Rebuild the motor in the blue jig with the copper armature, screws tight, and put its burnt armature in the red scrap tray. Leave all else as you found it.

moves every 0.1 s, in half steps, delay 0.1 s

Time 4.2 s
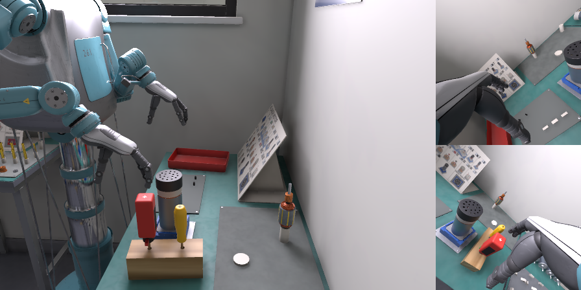C523 R447590406500600500600500497096t515488623i521606624m504606625e352542389 L458585501500600500400500503096t515512623i521394624m504394625e400572556

hold
R504500516500488500500 L506504514e510500520
R511498538500470500500 L513510536e519500546
R521496562502454498500 L523518560e513502564
R526496583502440498500 L531524577e501504570
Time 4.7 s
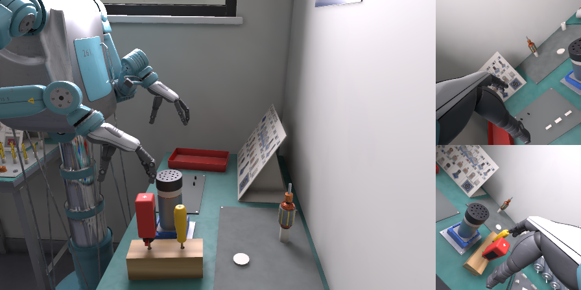C523 R448590411500600500599500512096t515488623i521606624m504606625e354540387 L459587506500600500400500503096t515512623i521394624m504394625e402572561

R526496591502432500500 L527522573
R526496591502430500500e584484478 L519514552
R526496589504432498500e582514502 L511508528
R526496591504432498500e582538520 L504504510
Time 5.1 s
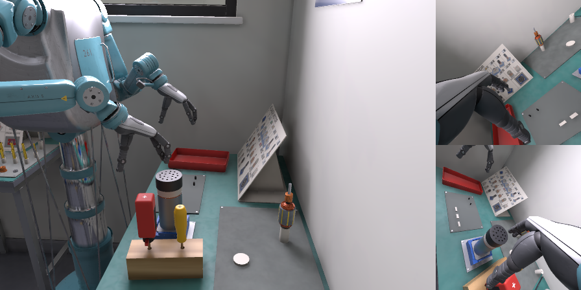C523 R454590431500600500582500557096t515488623i521606624m504606625e370535381 L464591519500600500400500503096t515512623i521394624m504394625e401573573

R528496593504430500500e587550536
R528494595504430500500e593552548 L500500500
R528494595504430498500e597548558
R528494593502430498500
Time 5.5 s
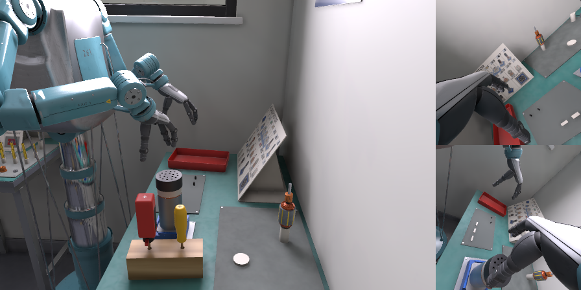C523 R460589450499600503543498590096t515488623i521606624m504606625e389544388 L465591520500600500400500503096t515512623i521394624m504394625e401573575

R528494593502430498500
R526496593502432498500
R526496591502434498500
R526494589502434498500
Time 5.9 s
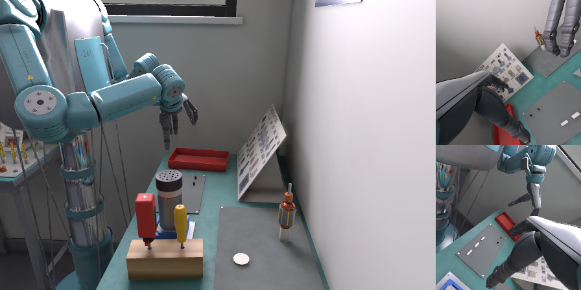C523 R466588470499600504492496600096t515488623i521606624m504606625e411551403 L465591520500600500400500503096t515512623i521394624m504394625e401573574

R523496574502444498500
R515498554502460500500
R507498530500478500500
hold
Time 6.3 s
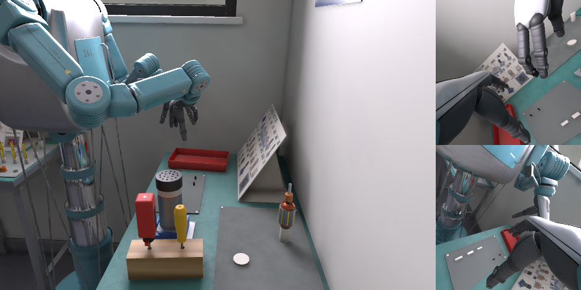C523 R470587485497600505457495590096t515488623i521606624m504606625e427549421 L465591520500600500400500503096t515512623i521394624m504394625e401573574

hold
R500500498500500500500
hold
B500499499
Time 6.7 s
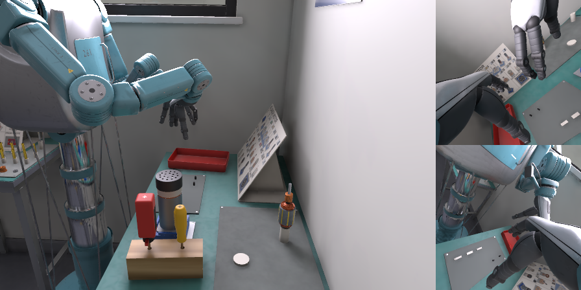C523 R470587485498600504455495589096t515488623i521606624m504606625e429548422 L465591520500600500400500503096t515512623i521394624m504394625e401573574

B502494490
B506485476
R502502496 B510475460
B512466447
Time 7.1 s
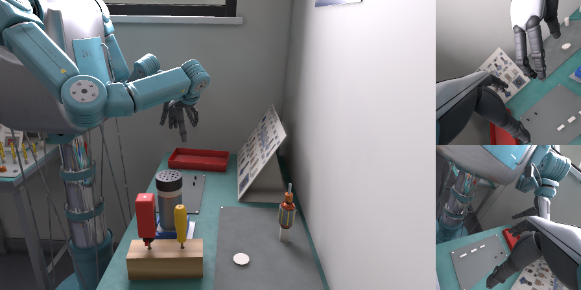C523 R470587476498600504459496591096t515488623i521606624m504606625e427548417 L466591511500600500400500508096t515512623i521394624m504394625e404573570

B514460438
B515457434
B515457433
B513460436
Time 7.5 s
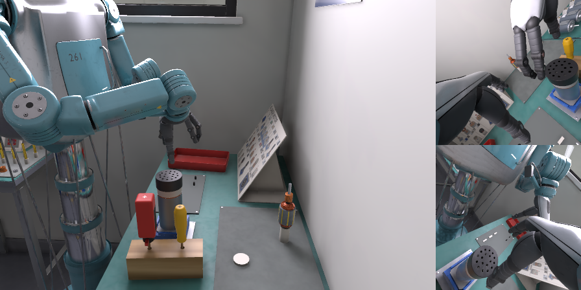C523 R467587438499600505478495597096t515488623i521606624m504606625e414548391 L470591473500600500404500527096t515512623i521394624m504394625e420573546

B512465444
B510472455
B507480468
B504490484
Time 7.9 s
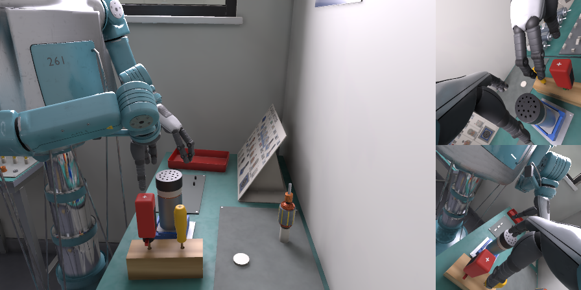C523 R458587408500600505494495600096t515488623i521606624m504606625e397548369 L467591442500600501409500542096t515512623i521394624m504394625e430573520

hold
hold
hold
hold
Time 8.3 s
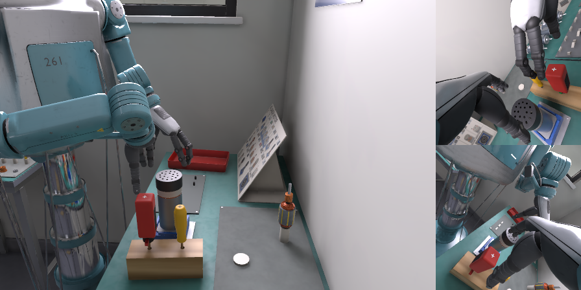C523 R458587407499600505496495600096t515488623i521606624m504606625e394548366 L467591440500600500410500544096t515512623i521394624m504394625e432573516

hold
hold
hold
hold
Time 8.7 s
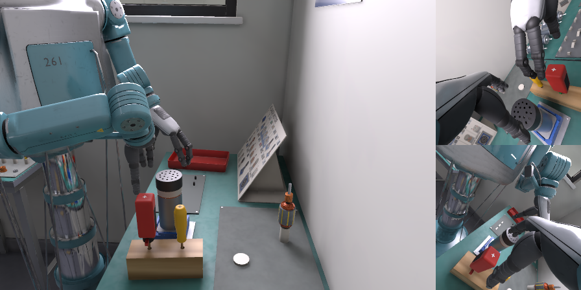C523 R458587406499600505496495600096t515488623i521606624m504606625e394548366 L467591440500600500410500544096t515512623i521394624m504394625e432573516

hold
hold
R500498500 L500498500
Re501508497 Le504510494
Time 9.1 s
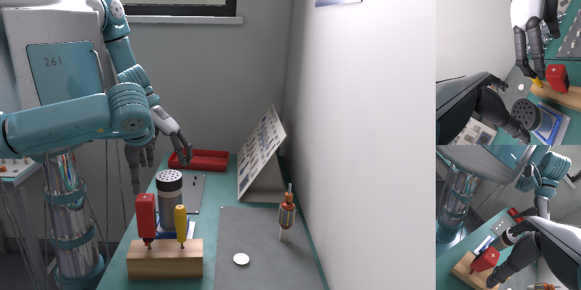C523 R458587406500600505496495600096t515488623i521606624m504606625e394548366 L467591440500600500410500544096t515512623i521394624m504394625e432573516

Re504516494 Le507518491
Re504520494 Le508524488
Re506522493 Le511526484
Re508524492 Le512530482
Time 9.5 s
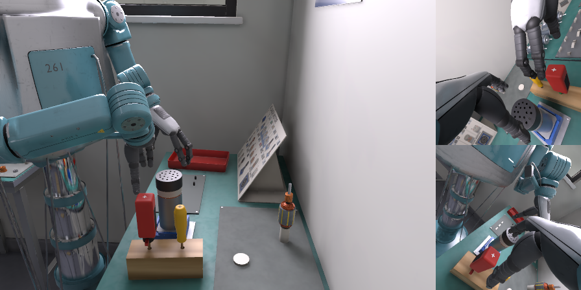C523 R458587406500600505496495600096t515488623i521606624m504606625e395551365 L467591440500600500410500544096t515512623i521394624m504394625e433576514

Re509528492 L500498500e513534479
Re509528492 Le516534476
Re511528491 Le516534476
Re511528491 Le518534475
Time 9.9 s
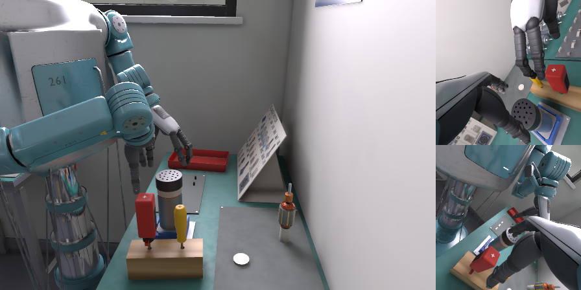C523 R458587406500600505496495600096t515488623i521606624m504606625e396557363 L467591440500600500410500544096t515512623i521394624m504394625e435583510

Re512528493 L500500500e517532473
Re510526493 Le515530474
R500500500e510522493 Le488532466
Re509518496 Le455534456
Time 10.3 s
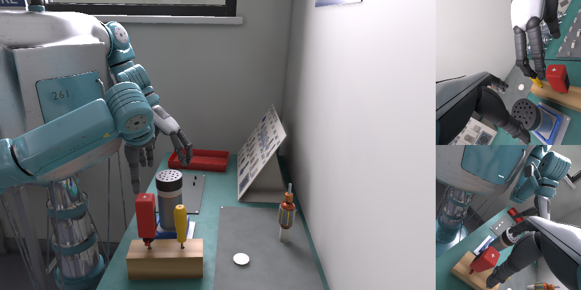C523 R458587406500600505496495600096t515488623i521606624m504606625e399563362 L467591440500600500410500544096t515512623i521394624m504394625e439590505

Re506514498 L500502500e448526459
R500502500 L500502500e464516472
Le484508487
hold
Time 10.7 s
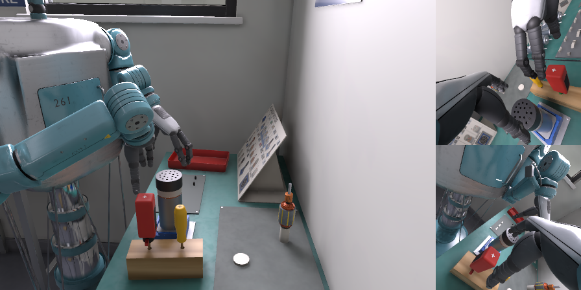C523 R458587406500600505496495600096t515488623i521606624m504606625e400566361 L467591440500600500410500544096t515512623i521394624m504394625e430596497

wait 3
Li501500500
Li502500500m501500500
Lm502500500
Li502500500
hold
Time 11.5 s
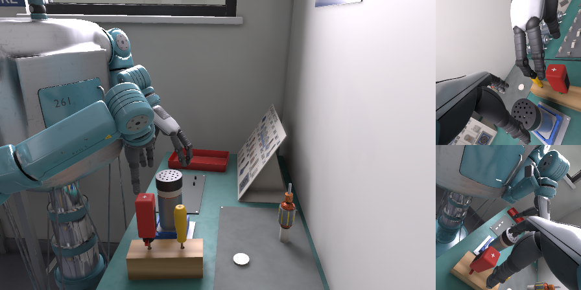C523 R458587406500600505496495600096t515488623i521606624m504606625e400566361 L467591440500600500410500544096t515512623i523395624m506394625e430596497

hold
hold
hold
hold
Ri501500500
Ri502500500m501500500
Rm502500500
Ri502500500
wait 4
R500518504t500504501i500492501m500495500 L500520504t500496501i500505501m500505500e504506524
